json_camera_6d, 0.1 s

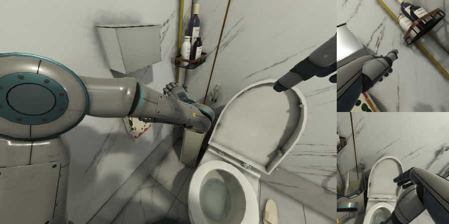R 185 -54 149, -20 49 85, 86 -33 39, 93, tips 15 -10 122, 21 103 119, 4 105 123, -13 105 119, -28 101 98. L 30 -65 549, -29 10 95, 27 96 -2, 0, tips 64 -95 79, 23 -89 110, 5 -92 116, -13 -86 111, -33 -77 96. Camera 1186, 0 -77 -64
{"right": {"position": [0.185, -0.054, 0.149], "rotation": [-0.470, -0.809, 0.353, 0.859, -0.328, 0.394], "gripper": 0.093, "thumb": [0.015, -0.010, 0.122], "index": [0.021, 0.103, 0.119], "middle": [0.004, 0.105, 0.123], "ring": [-0.013, 0.105, 0.119], "little": [-0.028, 0.101, 0.098]}, "left": {"position": [0.030, -0.065, 0.549], "rotation": [0.920, -0.249, 0.303, 0.269, 0.963, -0.023], "gripper": 0.000, "thumb": [0.064, -0.095, 0.079], "index": [0.023, -0.089, 0.110], "middle": [0.005, -0.092, 0.116], "ring": [-0.013, -0.086, 0.111], "little": [-0.033, -0.077, 0.096]}}

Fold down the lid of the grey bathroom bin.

{"right": {"position": [0.185, -0.037, 0.163], "rotation": [-0.470, -0.809, 0.353, 0.859, -0.327, 0.394], "gripper": 0.093, "thumb": [0.015, -0.010, 0.122], "index": [0.021, 0.103, 0.119], "middle": [0.004, 0.105, 0.123], "ring": [-0.013, 0.105, 0.119], "little": [-0.028, 0.101, 0.098]}, "left": {"position": [0.030, -0.048, 0.563], "rotation": [0.920, -0.249, 0.303, 0.269, 0.963, -0.024], "gripper": 0.000, "thumb": [0.064, -0.095, 0.079], "index": [0.023, -0.088, 0.110], "middle": [0.005, -0.092, 0.116], "ring": [-0.013, -0.086, 0.111], "little": [-0.033, -0.077, 0.096]}}
